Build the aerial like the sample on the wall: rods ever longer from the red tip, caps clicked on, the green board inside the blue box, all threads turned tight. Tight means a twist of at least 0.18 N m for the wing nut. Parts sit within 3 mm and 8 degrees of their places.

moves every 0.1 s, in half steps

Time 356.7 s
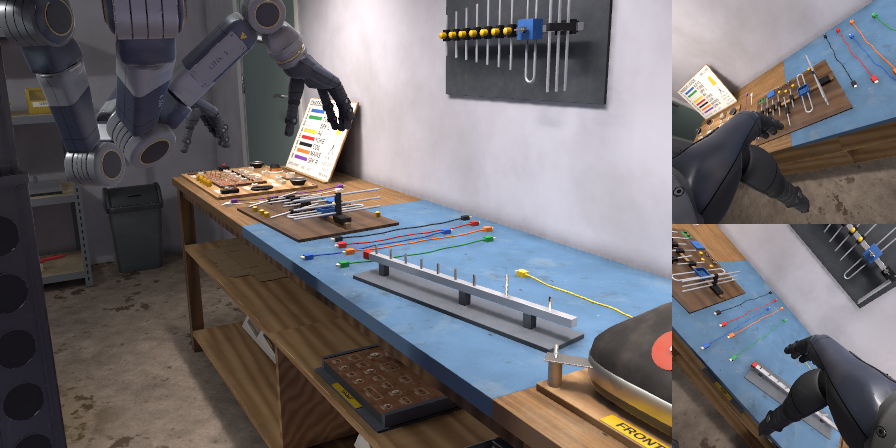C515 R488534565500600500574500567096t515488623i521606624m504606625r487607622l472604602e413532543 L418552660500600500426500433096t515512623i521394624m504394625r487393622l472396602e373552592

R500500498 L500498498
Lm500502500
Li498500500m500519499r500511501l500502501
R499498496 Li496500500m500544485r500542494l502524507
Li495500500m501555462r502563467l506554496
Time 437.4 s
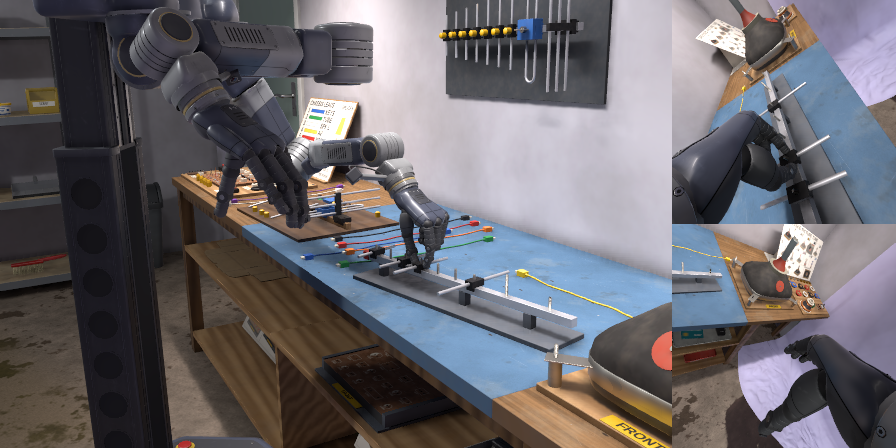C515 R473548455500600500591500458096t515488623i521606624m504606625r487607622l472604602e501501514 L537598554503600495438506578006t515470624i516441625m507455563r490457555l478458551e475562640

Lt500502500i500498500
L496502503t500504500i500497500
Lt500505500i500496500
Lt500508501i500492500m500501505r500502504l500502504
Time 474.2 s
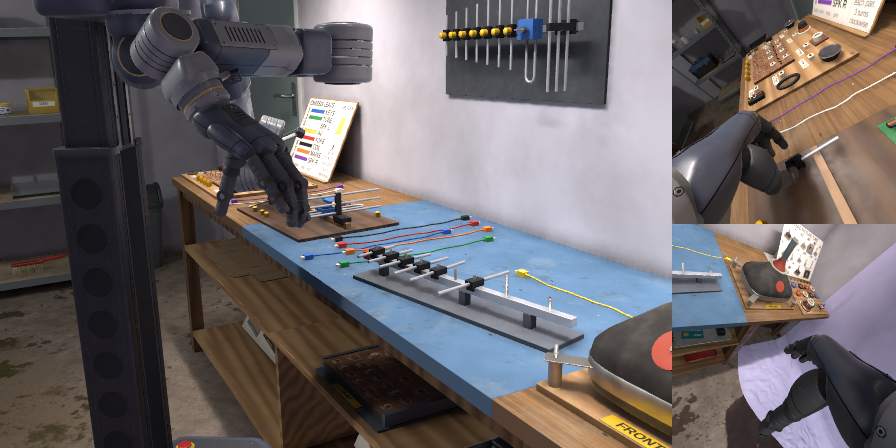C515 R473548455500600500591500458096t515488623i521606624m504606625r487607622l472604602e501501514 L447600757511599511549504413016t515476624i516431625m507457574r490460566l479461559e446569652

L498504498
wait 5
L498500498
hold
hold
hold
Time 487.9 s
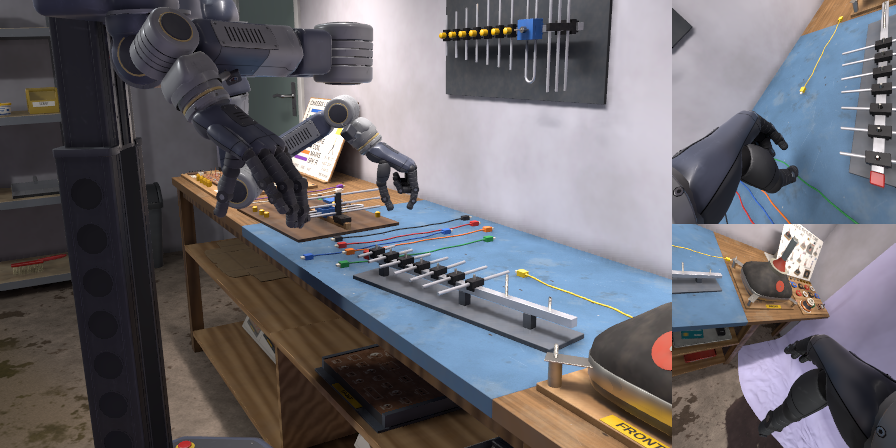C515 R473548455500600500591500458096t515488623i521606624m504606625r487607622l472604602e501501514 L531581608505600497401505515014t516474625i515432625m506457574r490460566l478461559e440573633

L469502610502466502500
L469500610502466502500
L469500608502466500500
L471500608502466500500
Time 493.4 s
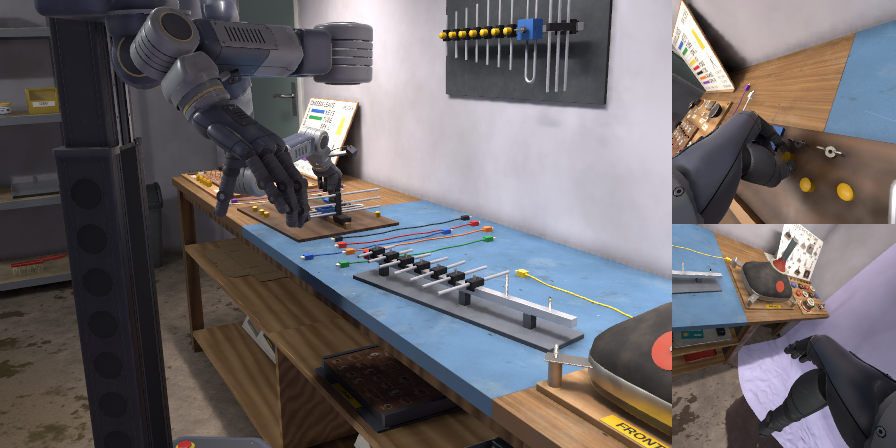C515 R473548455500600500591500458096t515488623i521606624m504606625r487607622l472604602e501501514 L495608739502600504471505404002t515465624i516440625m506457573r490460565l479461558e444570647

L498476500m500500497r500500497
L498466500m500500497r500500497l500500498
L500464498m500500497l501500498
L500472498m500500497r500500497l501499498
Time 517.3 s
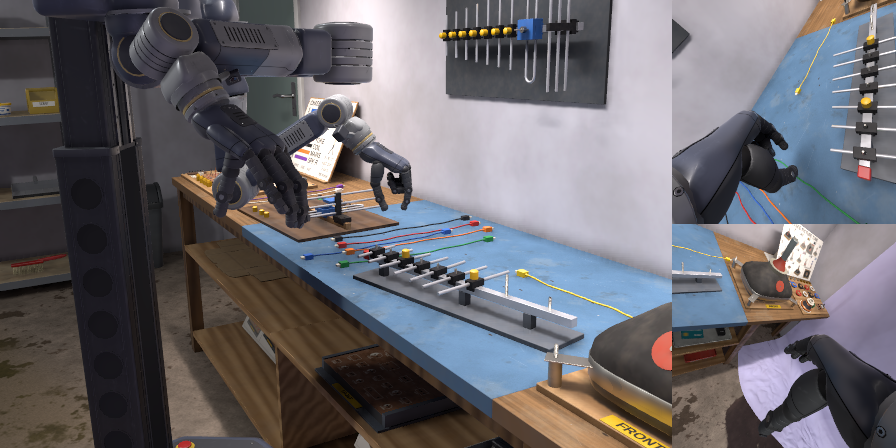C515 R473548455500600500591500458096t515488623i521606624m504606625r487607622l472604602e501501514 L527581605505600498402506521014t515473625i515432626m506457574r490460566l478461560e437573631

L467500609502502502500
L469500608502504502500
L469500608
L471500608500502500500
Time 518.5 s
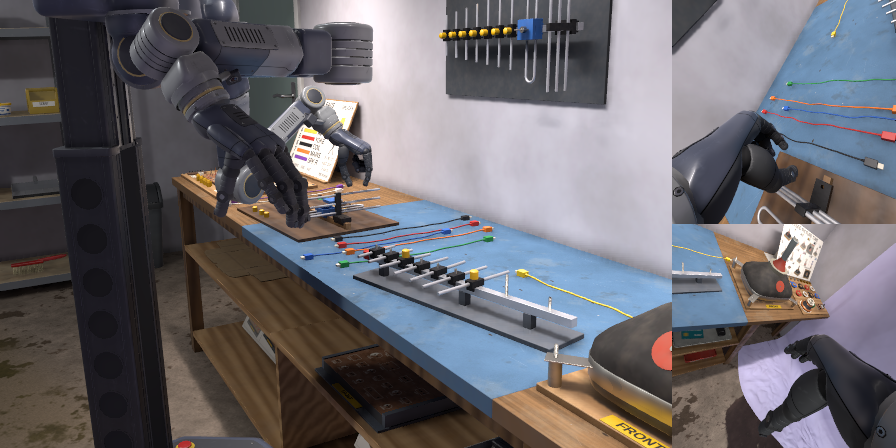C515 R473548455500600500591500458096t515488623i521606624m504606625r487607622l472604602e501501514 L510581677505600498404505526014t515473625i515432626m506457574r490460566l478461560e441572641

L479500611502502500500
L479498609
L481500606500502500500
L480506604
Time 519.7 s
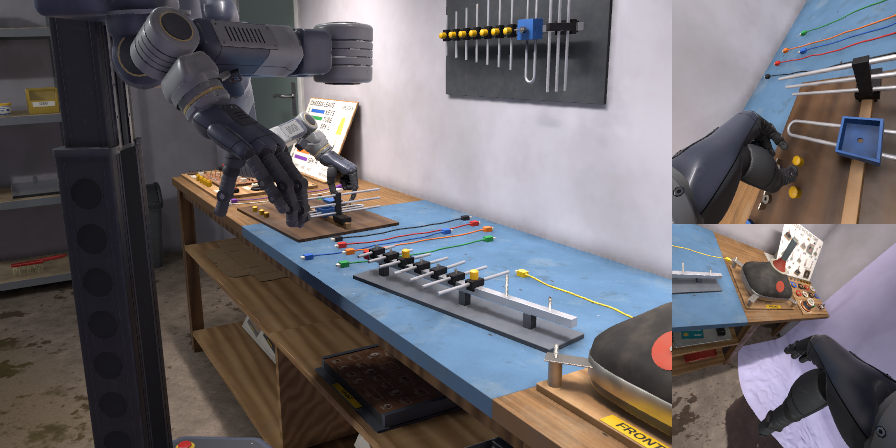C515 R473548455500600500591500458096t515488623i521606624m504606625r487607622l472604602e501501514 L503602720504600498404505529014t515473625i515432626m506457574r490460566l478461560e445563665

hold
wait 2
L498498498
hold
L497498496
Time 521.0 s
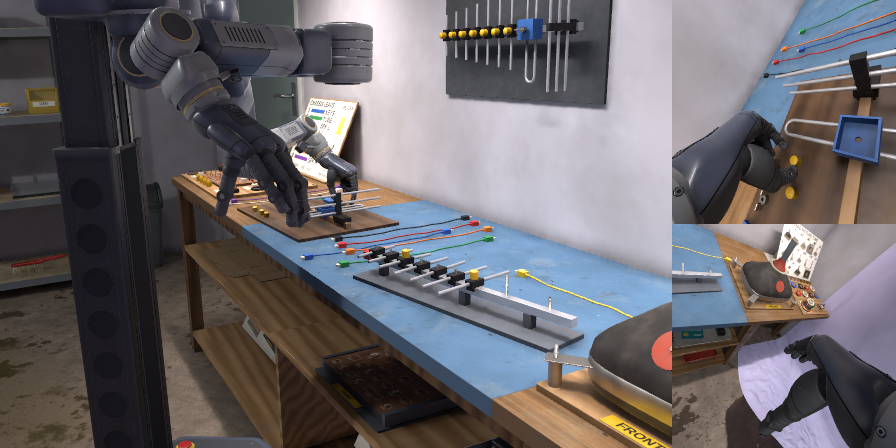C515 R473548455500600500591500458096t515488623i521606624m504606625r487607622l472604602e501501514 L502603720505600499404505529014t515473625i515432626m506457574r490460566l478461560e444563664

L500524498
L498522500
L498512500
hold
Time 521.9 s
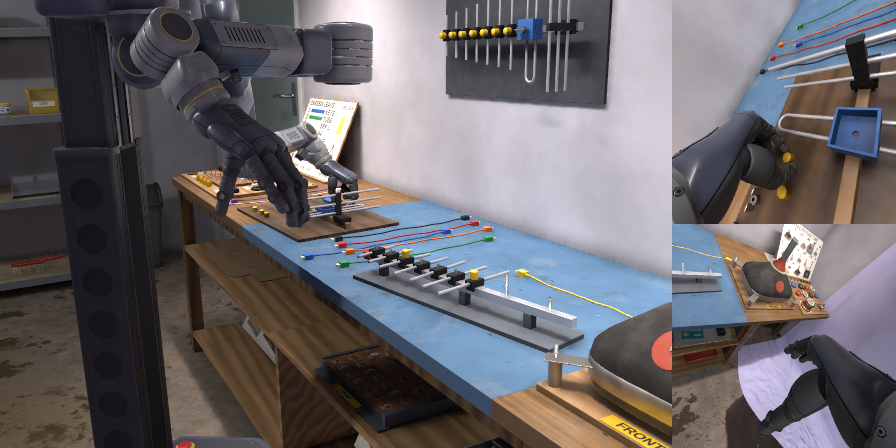C515 R473548455500600500591500458096t515488623i521606624m504606625r487607622l472604602e501501514 L503608720505600499404505529007t515469625i515438626m506457574r490460566l478461560e445563663

Lt500495500i501507500
Lt500495500i501507500
Lt500496498i501505498
Lt500491497i501509496m500500497r500499498l501500498
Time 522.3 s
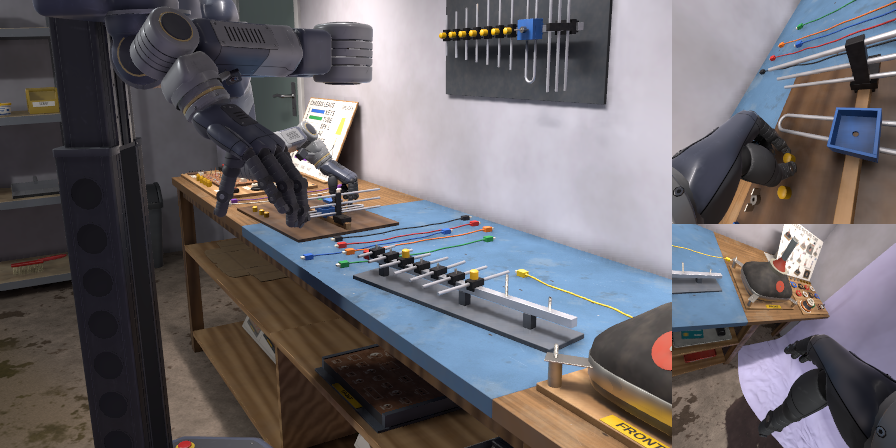C515 R473548455500600500591500458096t515488623i521606624m504606625r487607622l472604602e501501514 L503608720505600499404505529003t515468625i516442627m506457574r490460566l478461560e445563663

Lt501487495i502512494r500500497
Li502511496m500500497l501499497
L498490498i502511496m500500497r500500497
L498476498t501488497m500500497r500500497l501500497
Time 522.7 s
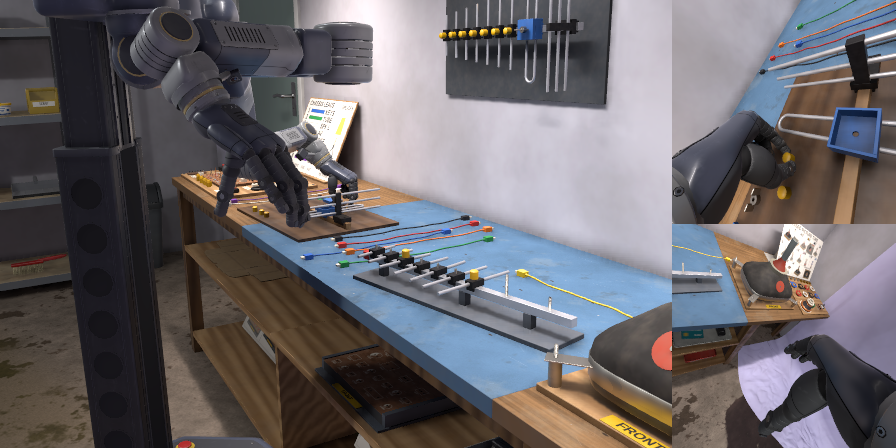C515 R473548455500600500591500458096t515488623i521606624m504606625r487607622l472604602e501501514 L503607720505600499404505529002t515466624i516442625m506456571r490460563l479460557e445564663

L498466500i501512496m500500497r500500497l500500498
L498464500
L498472498i502512496m500500497r500499497l500500498
hold
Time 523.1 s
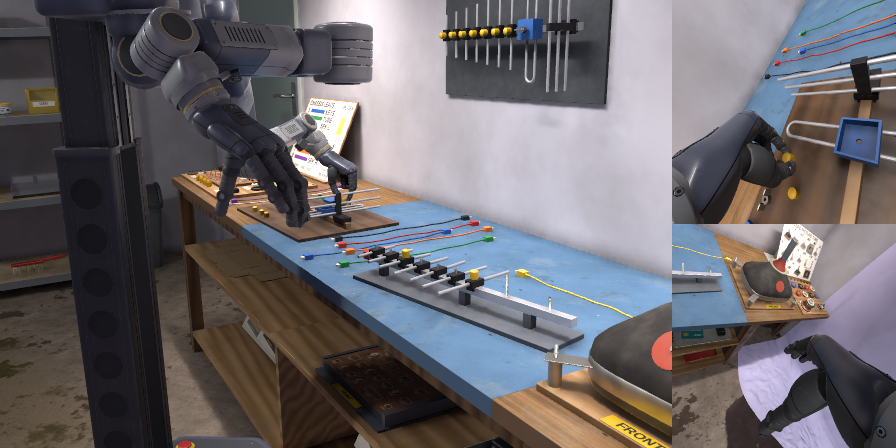C515 R473548455500600500591500458096t515488623i521606624m504606625r487607622l472604602e501501514 L503601720505600499404505529002t515466624i516442626m506456568r490460560l479460554e445563664

L500496500
Lm500500497r500499498l500499498
hold
hold
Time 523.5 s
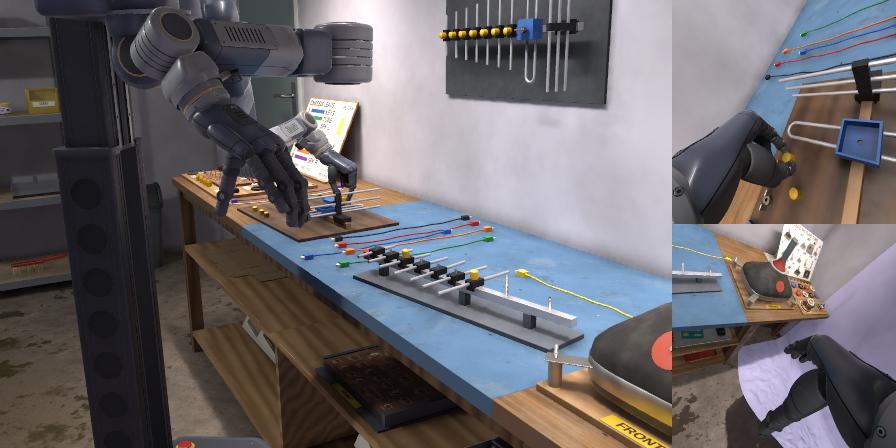C515 R473548455500600500591500458096t515488623i521606624m504606625r487607622l472604602e501501514 L503600720505600499404505529002t515466624i516442626m506456564r490459557l478459552e445563664

L498472498m500499498r499499499l500499499
L499442494
L503424481
L508424462
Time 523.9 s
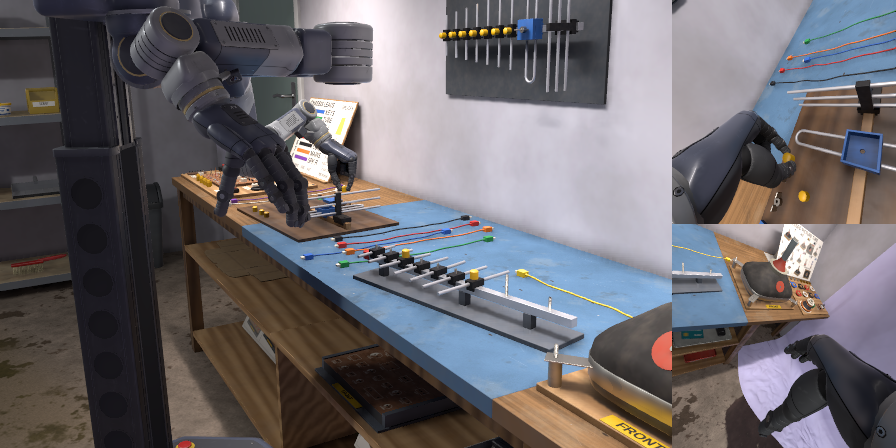C515 R473548455500600500591500458096t515488623i521606624m504606625r487607622l472604602e501501514 L503590718505600499404505529002t515466624i516442626m506455562r490458556l478459551e445563665

L514440437500502500500
L519460416
L523480403498502502500
L524494397e489524447
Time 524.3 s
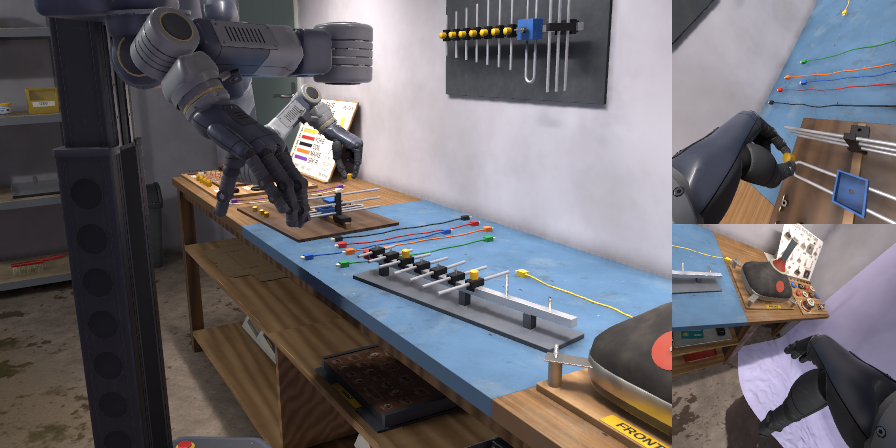C515 R473548455500600500591500458096t515488623i521606624m504606625r487607622l472604602e501501514 L507581702504600499405504530002t515466624i516442626m506455562r490458556l478458551e446566657

L524500397498502500500
L524500397
L524500397500502500500
L526500397500504500500
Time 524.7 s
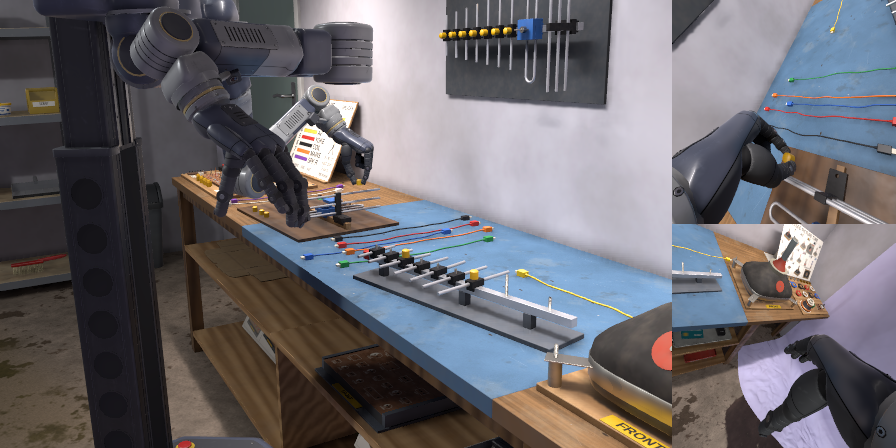C515 R473548455500600500591500458096t515488623i521606624m504606625r487607622l472604602e501501514 L513581679504600499405504531002t515466624i516442626m506455562r490458556l478458551e443571645

L526498397
L524498397
L524500397500502500500
L524500397
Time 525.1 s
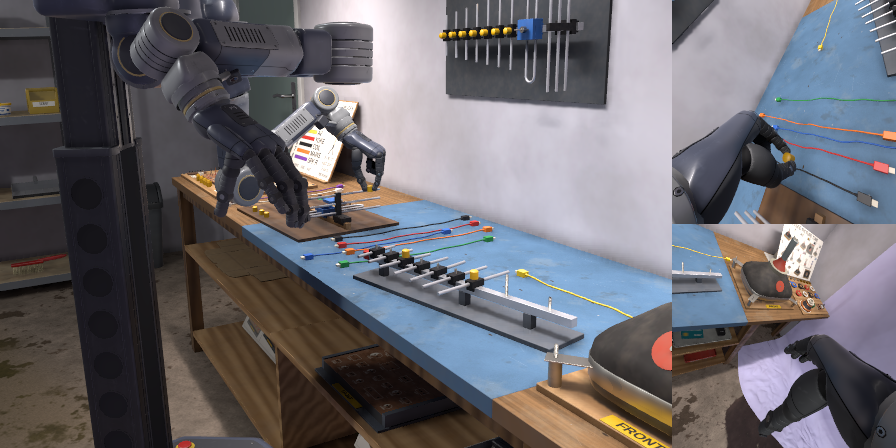C515 R473548455500600500591500458096t515488623i521606624m504606625r487607622l472604602e501501514 L519581656503600499406503533002t515466624i516442626m506455562r490458556l478458551e440573635

L524498399498502500500
L524498399
L524500397500502500500
L524500397
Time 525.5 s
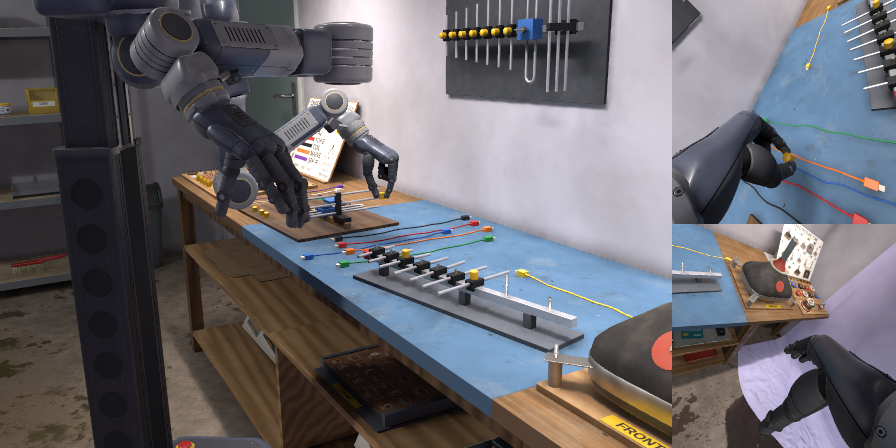C515 R473548455500600500591500458096t515488623i521606624m504606625r487607622l472604602e501501514 L525581634503600499406503534002t515466624i516442626m506455562r490458556l478458551e438573632

L524500397500502498500
L524498399
L524498399500502500500
L526498399e549494527
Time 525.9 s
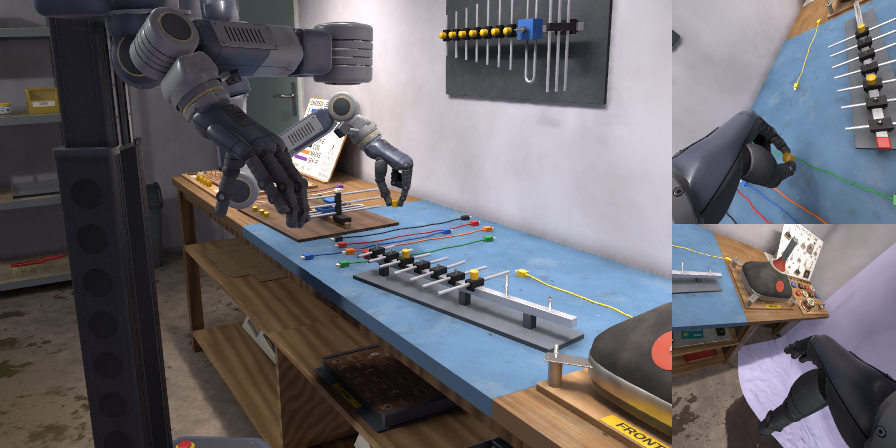C515 R473548455500600500591500458096t515488623i521606624m504606625r487607622l472604602e501501514 L531581611503600499406503535002t515466624i516442626m506455562r490458556l478458551e443573634

L526500399498502500500t502488496r500499500e559490525
L524500399498502500500
L522498397
L524498397500502498500
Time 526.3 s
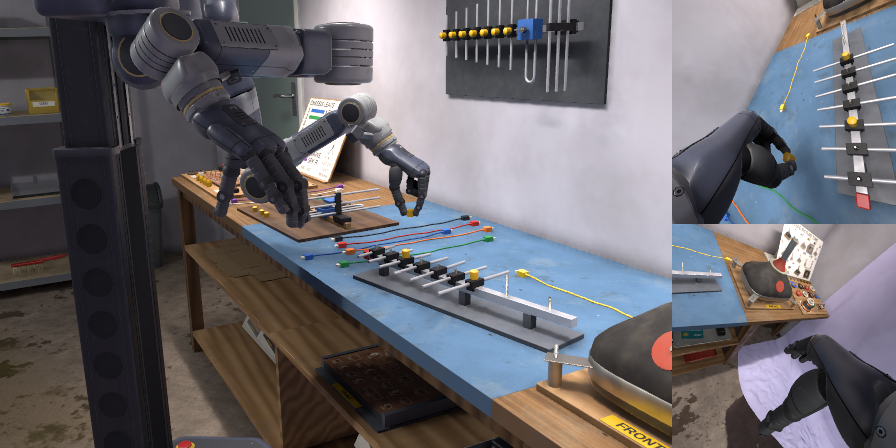C515 R473548455500600500591500458096t515488623i521606624m504606625r487607622l472604602e501501514 L536581588502600499407502536002t516466624i516442626m506455562r490457556l478458551e457570637

L524498399
L524498399498502500500
L524498399498502500500
L524498399
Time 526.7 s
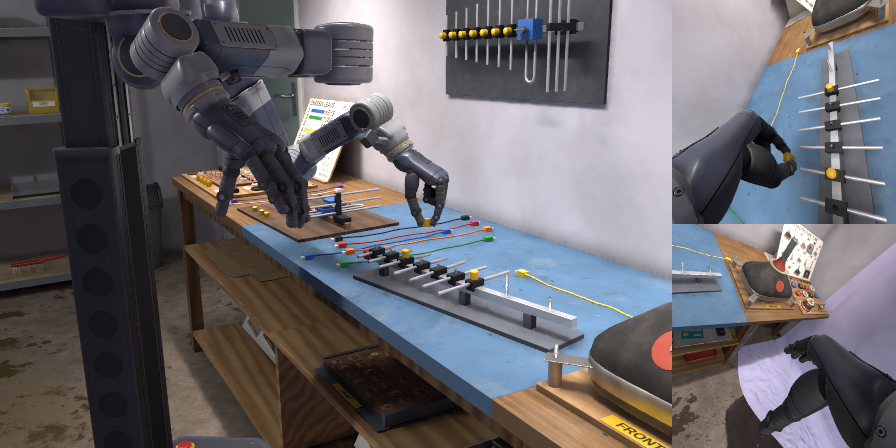C515 R473548455500600500591500458096t515488623i521606624m504606625r487607622l472604602e501501514 L542581566501600499407502538002t516466624i516442626m506455562r490457556l478458551e473564632

L524498399500502498500
L525500401e560456446
L524510407498502500500
L520522420498502500500
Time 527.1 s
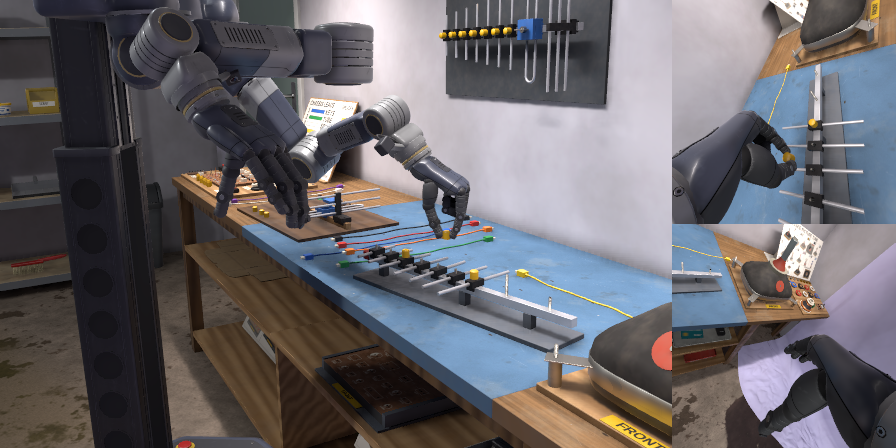C515 R473548454500600500591500458096t515488623i521606624m504606625r487607622l472604602e501501514 L548582544502600500408502539002t516466624i516442626m506455562r490457556l478458551e486555620

L512536449
L505544479
L502532498
hold
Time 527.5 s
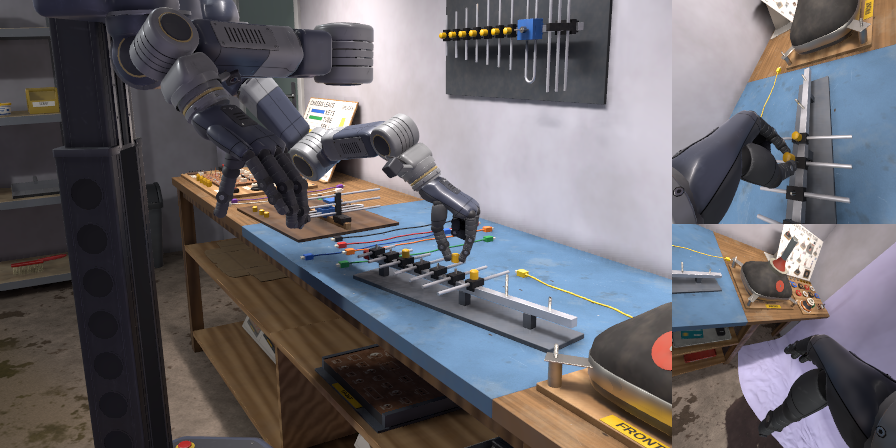C515 R473548454500600500591500458096t515488623i521606624m504606625r487607622l472604602e501501514 L550590536502600499408502540002t516466624i516442626m506455562r490457556l478458551e486554615

hold
hold
hold
hold
L499500504
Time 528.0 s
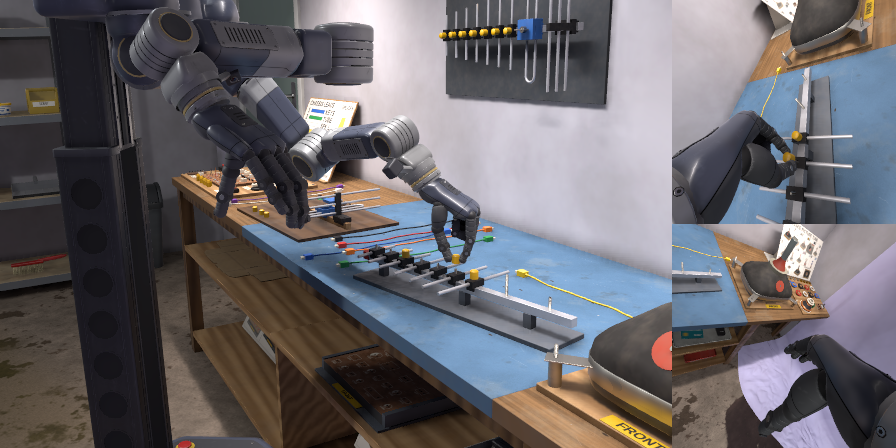C515 R473548454500600500591500458096t515488623i521606624m504606625r487607622l472604602e501501513 L550590536502600499408502540002t516466624i516442626m506455562r490457556l478458551e486554615

hold
L499498504
Lt500489496
hold
hold
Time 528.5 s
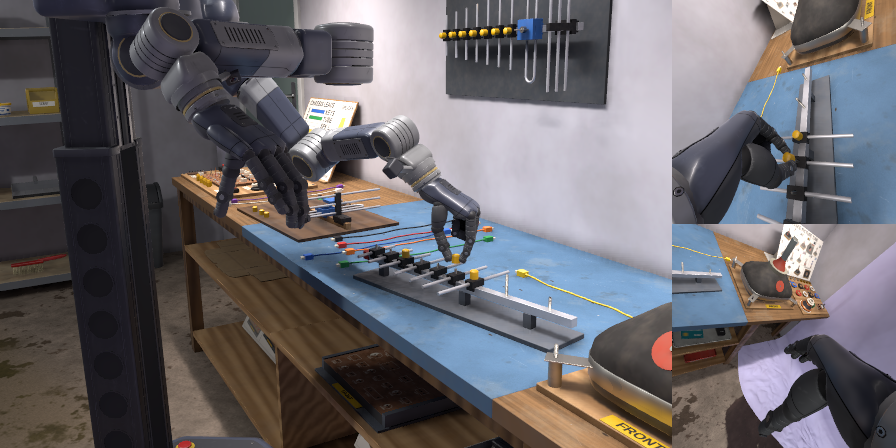C515 R473548454500600500591500458096t515488623i521606624m504606625r487607622l472604602e501501513 L550590536502600499408502540002t516466624i516442626m506455562r490457556l478458551e486554615

L496506503502500498500
L496512503501502494500
L496514503
L498510502500500498500
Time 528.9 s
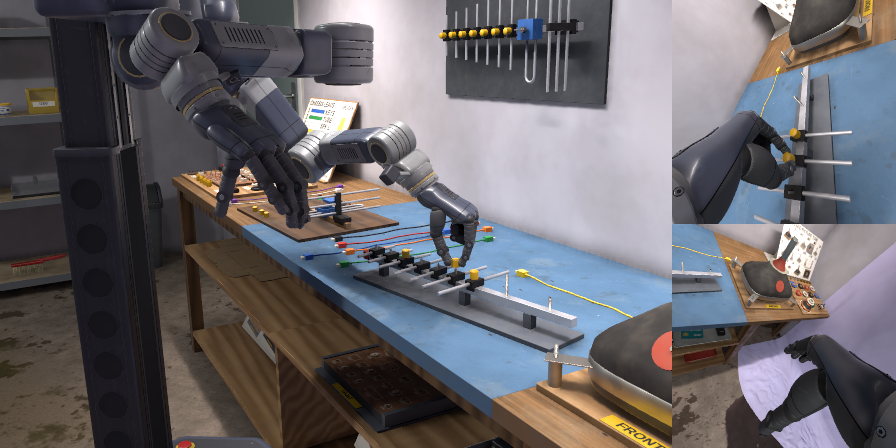C515 R473548454500600500591500458096t515488623i521606624m504606625r487607622l472604602e501501513 L550592537504600500409504540002t516466624i516442626m506455562r490457556l478458551e485555616

L500510502
L498510502
L498506502
hold
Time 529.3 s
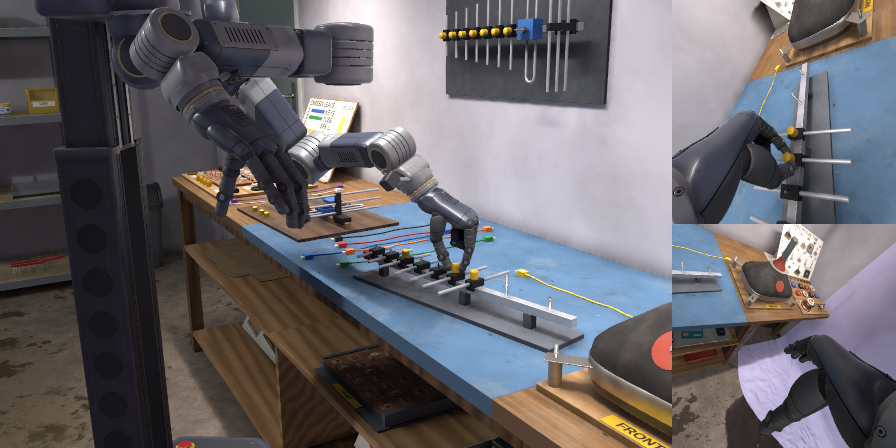C515 R473548454500600500591500458096t515488623i521606624m504606625r487607622l472604602e501501514 L550594537505600500409504540002t516466624i516442626m506455562r490457556l478458551e484555616

hold
hold
Lt500494498i501506498
Lt499500500i500501500
Lt500501500i500498500
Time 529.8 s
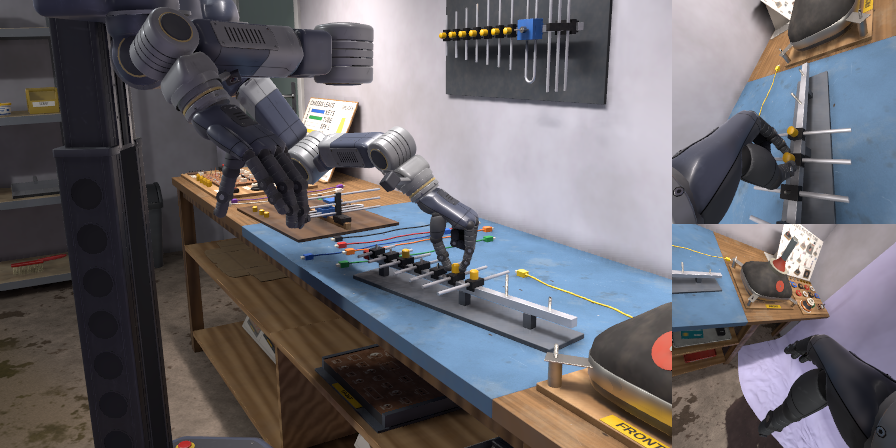C515 R473548454500600500591500458096t515488623i521606624m504606625r487607622l472604602e501501514 L550594537505600500409504540003t516467624i516442626m506455562r490457556l478458551e484555616

Lt500502500i500497500
Lt500503500i499496500
Lt500507500i499492500m500500502r500501502l500501501
Lt500505500i499494500m500503504r500500504l501503503
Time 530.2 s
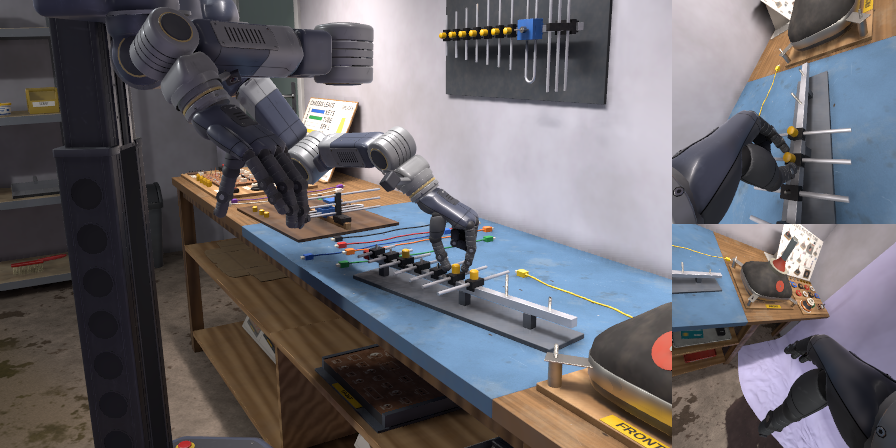C515 R473548455500600500591500458096t515488623i521606624m504606625r487607622l472604602e501501514 L550594537505600500409504540010t516471624i515437626m506455563r490457556l478459551e484555616

Lm500500506r500501504l501502505
Lm500502506r500503504
Lm500500507r500502504l500500502
L496484503r500501505l500500502
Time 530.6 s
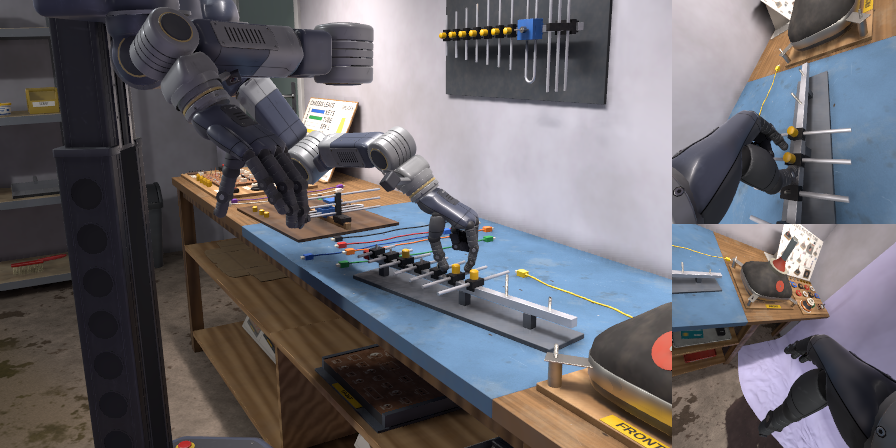C515 R473548454500600500591500458096t515488623i521606624m504606625r487607622l472604602e501501513 L550594537505600500409504540014t515474624i515432626m507457570r490460562l479461556e484555616

L497458505m500499504
L488446524500498500500l501500502
L470456555r500500501
L456474582l500500502
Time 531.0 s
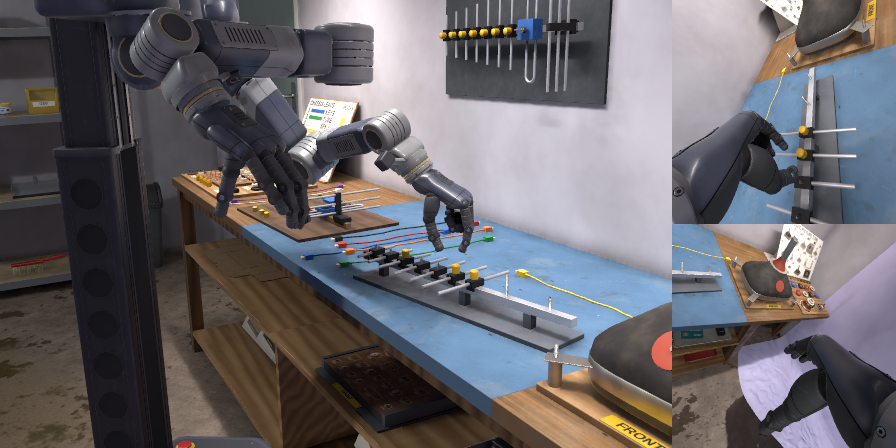C515 R473548454500600501591501458096t515488623i521606624m504606625r487607622l472604602e501501513 L547585542505600500408505539014t515474624i515433626m507457574r490460566l479461558e483557619

L450488595500498500500e447540563
L447496598l500500501
L447500598
L447502598
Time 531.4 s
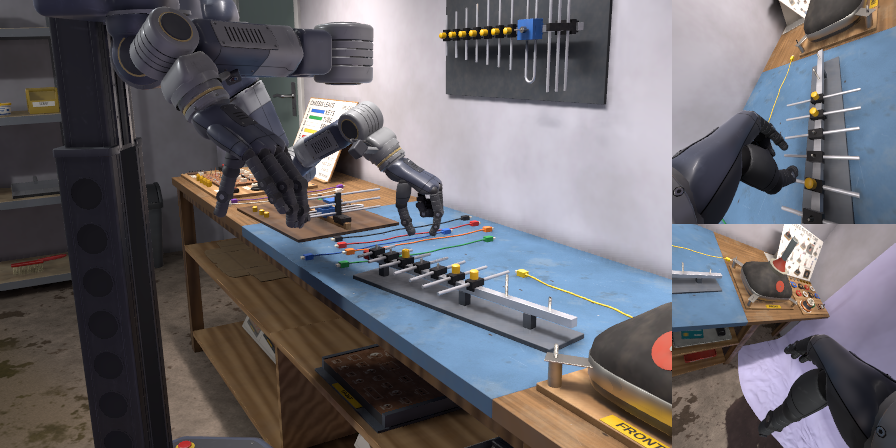C515 R473548455500600500591500458096t515488623i521606624m504606625r487607622l472604602e501501513 L536584563505600499408505538014t515474624i515433626m507457574r490460566l478461559e468566632

L447502600500498502500
L447500600
L449500599502498502500
L451502599502498500500
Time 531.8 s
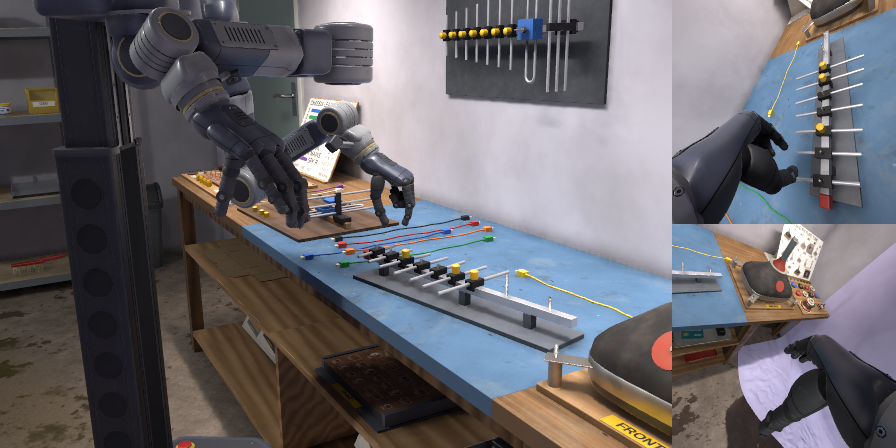C515 R473548455500600500591500458096t515488623i521606624m504606625r487607622l472604602e501501514 L525584584505600499407505537014t515474624i515433626m507457574r490460566l478461559e444573633

L451502601
L454500603500498502500
L456502602
L460502604
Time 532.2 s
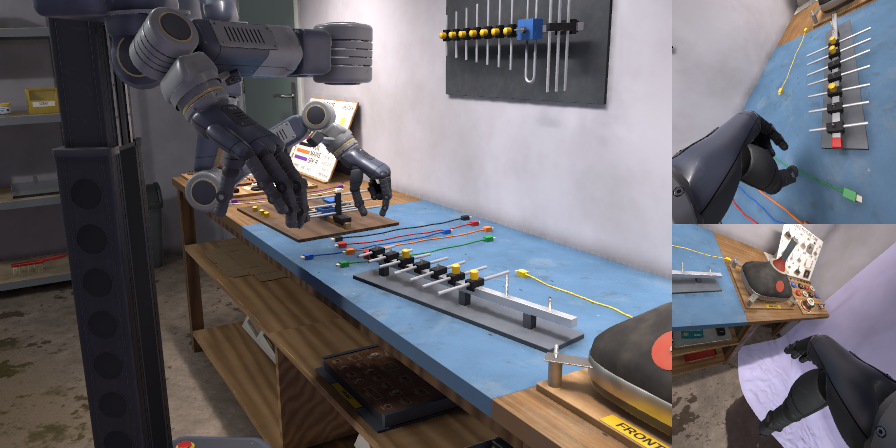C515 R473548455500600500591500458096t515488623i521606624m504606625r487607622l472604602e501501514 L516584606505600499407505536014t515474624i515433626m507457574r490460566l478461559e424573622

L462500603502498500500
L464500605
L467502607500498502500
L470500606
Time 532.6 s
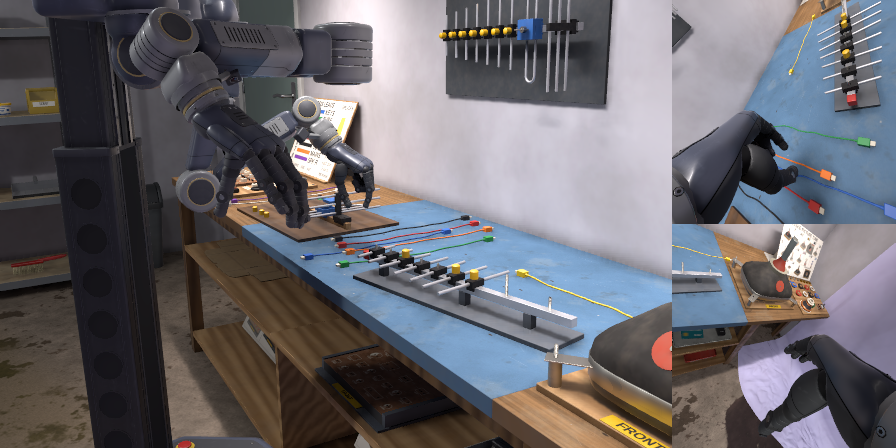C515 R473548455500600500591500458096t515488623i521606624m504606625r487607622l472604602e501501514 L508584629505600499406505534014t515474624i515433626m507457574r490460566l478461559e421571615

L473500608500498500500
L475500609
L477500607500498502500
L481500606500498502500
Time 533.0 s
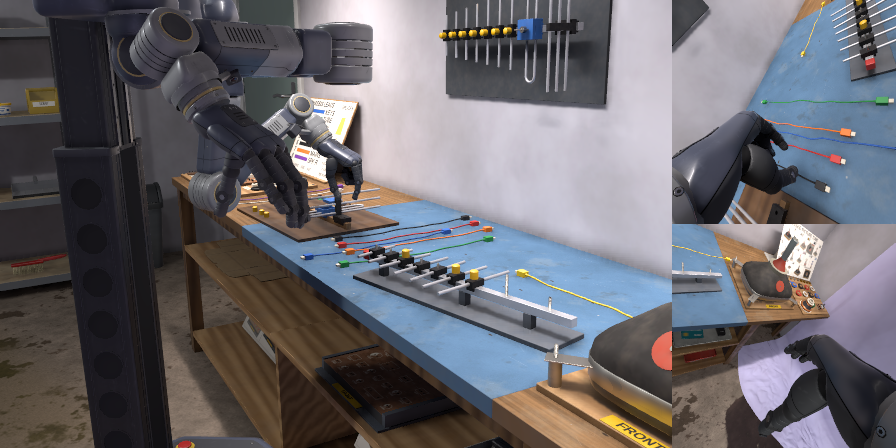C515 R473548455500600500591500458096t515488623i521606624m504606625r487607622l472604602e501501514 L503584652505600499406505533014t515474624i515433626m507457574r490460566l478461559e430573620

L483500608
L485500610500498500500
L487500609
L489498609500498500500e532490576
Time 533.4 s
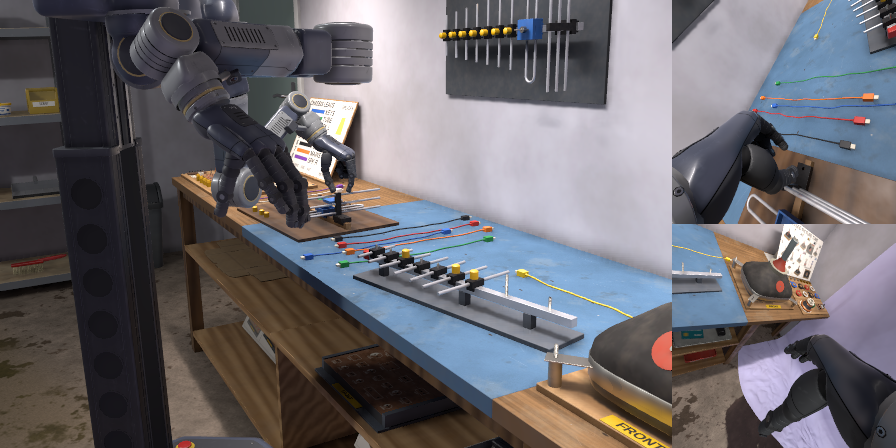C515 R473548455500600500591500458096t515488623i521606624m504606625r487607622l472604602e501501514 L500584676505600498405505532014t515474624i515433626m507457574r490460566l478461559e440573633

L489498609
L489500609502498502500
L489500607502498500500
L489498607500496500500
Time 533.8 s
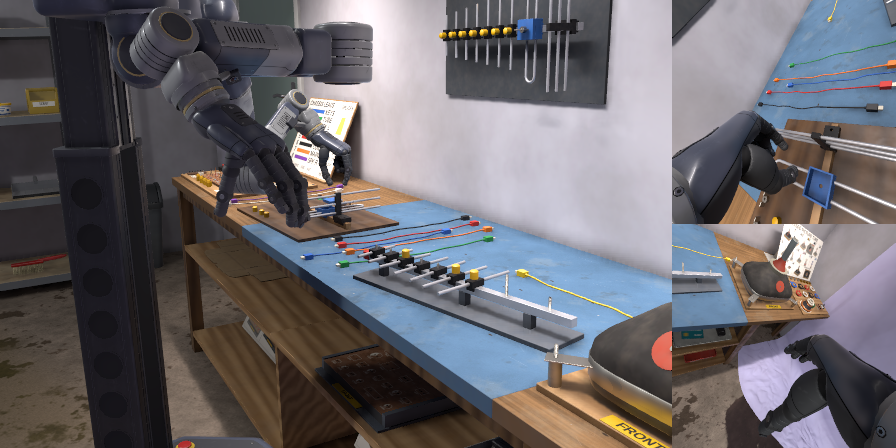C515 R473548455500600500591500458096t515488623i521606624m504606625r487607622l472604602e501501514 L498584700505600498405505531014t515474624i515433626m507457574r490460566l478461559e446569650

L489498607
L490508601
L490524591502498500500
L491542570
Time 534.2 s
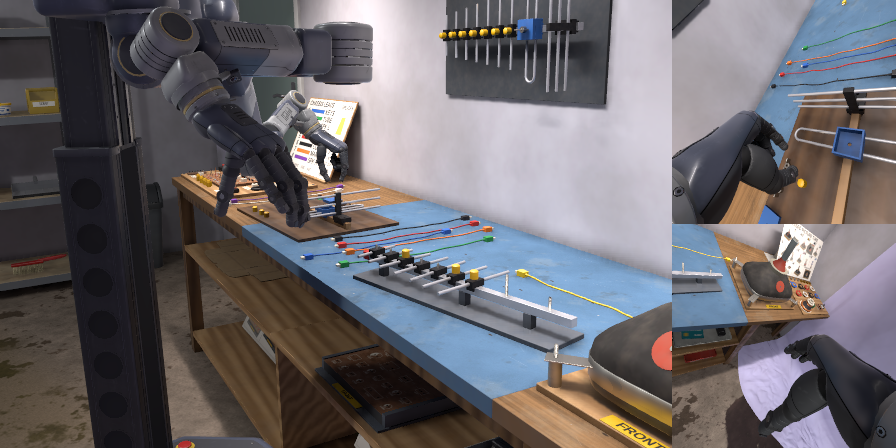C515 R473548455500600500591500458096t515488623i521606624m504606625r487607622l472604602e501501514 L496587722504600498405505530014t515474624i515433626m507457574r490460566l478461559e449561666

L493560546
L497566521
L499562506
L498544500
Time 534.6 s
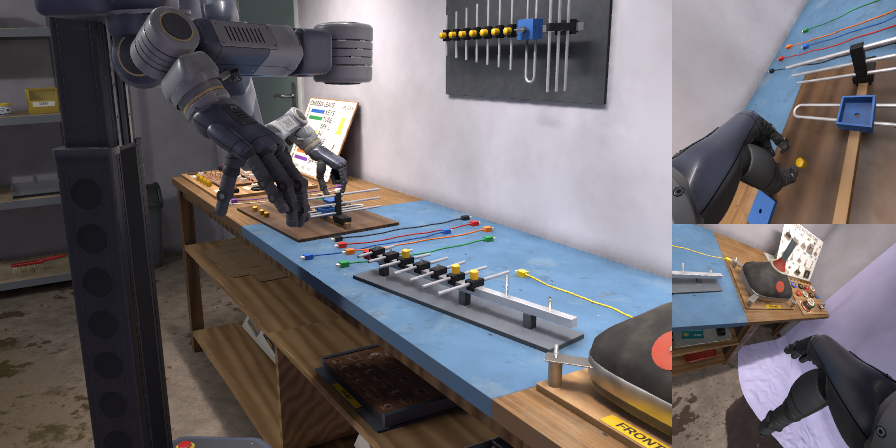C515 R473548455500600500591500458096t515488623i521606624m504606625r487607622l472604602e501501514 L495600728504600498405505529014t515474624i515433626m507457574r490460566l478461559e449559669

L498520498
hold
hold
hold
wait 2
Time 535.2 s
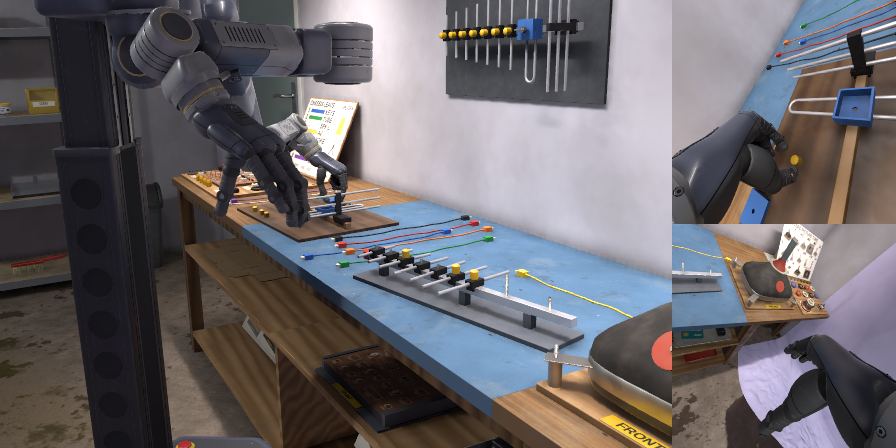C515 R473548455500600500591500458096t515488623i521606624m504606625r487607622l472604602e501501514 L495603728504600498405505529014t515474624i515433626m507457574r490460566l478461559e449560668

L497498496
hold
hold
hold
L500508498
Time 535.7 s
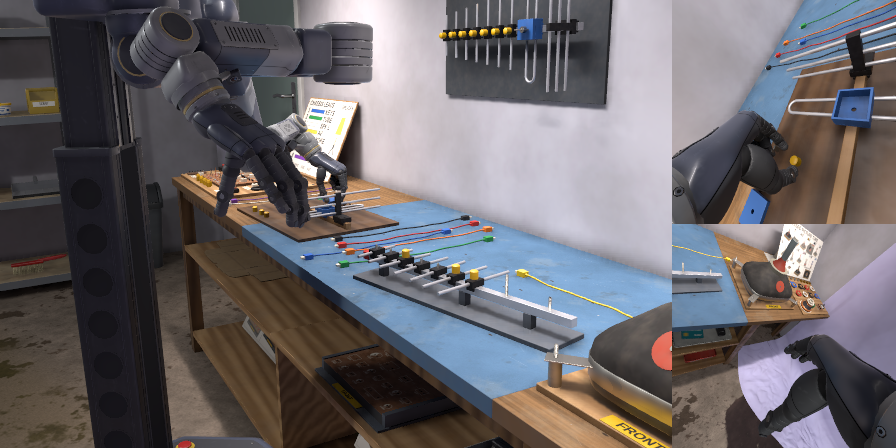C515 R473548455500600500591500458096t515488623i521606624m504606625r487607622l472604602e501501514 L495603728504600498405505529014t515474624i515433626m507457574r490460566l478461559e449560668

L502518500
L500522498
L498520498
L498512498
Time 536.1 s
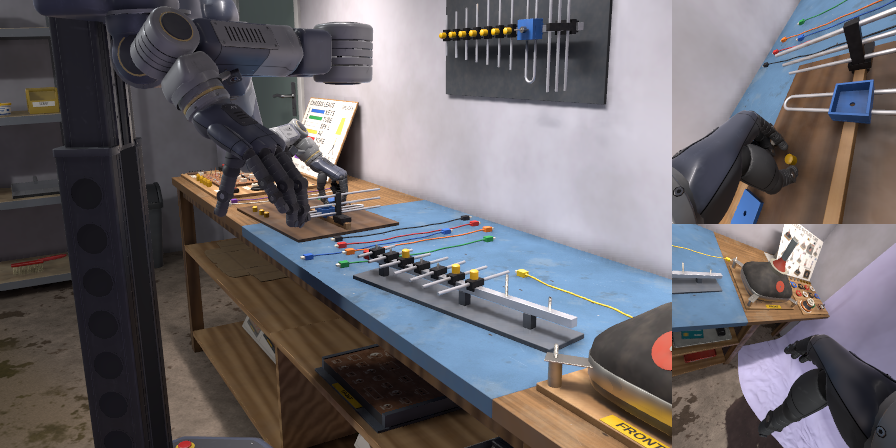C515 R473548455500600500591500458096t515488623i521606624m504606625r487607622l472604602e501501514 L495607728504600498405505529014t515474624i515433626m507457574r490460566l478461559e449560668

hold
hold
Lt500497501i501506500
Lt500496501i501507500
Lt500496500i501507500
